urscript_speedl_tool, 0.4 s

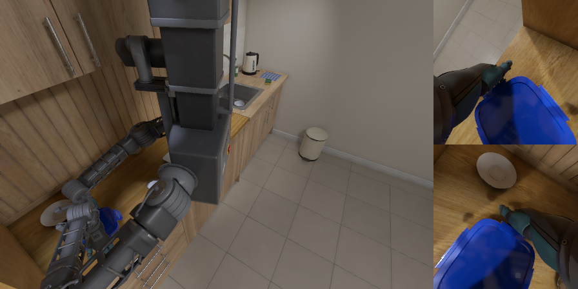R -580 884 467, 30 90 -33, -59 44 67, 0, tips 65 95 80, 23 83 105, 5 84 111, -14 80 106. L -514 884 377, -33 84 42, -51 -54 67, 0, tips 64 -96 80, 23 -82 105, 4 -84 111, -14 -80 106. Base. Camera 1857, 0 66 75, 100 0 0

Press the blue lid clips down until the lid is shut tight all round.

speedl(in_tool([-0.021, 0.034, -0.069, -0.01, 0.09, 0.19]), a=5) # right
rq_move(255) # right
set_thumb([0.000, 0.000, 0.000]) # right
set_index([0.000, -0.004, 0.000]) # right
set_middle([0.000, 0.003, -0.003]) # right
set_ring([0.000, 0.000, 0.000]) # right
speedl(in_tool([0.018, -0.026, -0.074, 0.00, -0.12, 0.19]), a=5) # left
rq_move(255) # left
set_thumb([0.000, 0.000, 0.000]) # left
set_index([0.000, 0.000, 0.000]) # left
set_middle([0.003, -0.001, 0.000]) # left
set_ring([0.002, 0.001, -0.002]) # left
set_base([0.000, 0.000, 0.000])
